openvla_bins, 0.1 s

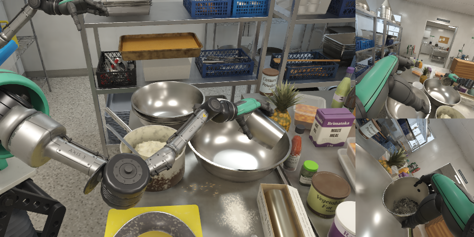R 262 15 945, 63 62 47, 58 -77 26, 83, tips 13 -4 125, 22 97 125, 4 90 126, -13 88 122, -28 92 108. L -314 -366 1048, 67 72 -19, -74 64 -22, 96, tips 15 12 123, 21 -106 124, 4 -106 125, -13 -107 122, -28 -104 102. Camera 754, 0 -83 -55

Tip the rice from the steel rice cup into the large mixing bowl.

127 127 130 118 127 123 181 128 128 128 128 128 128 128 128 128 128 127 128 128 128 128 128 128 128 128 128 128 255 128 128 128 128 128 128 128 128 128 128 128 128 128 128 128
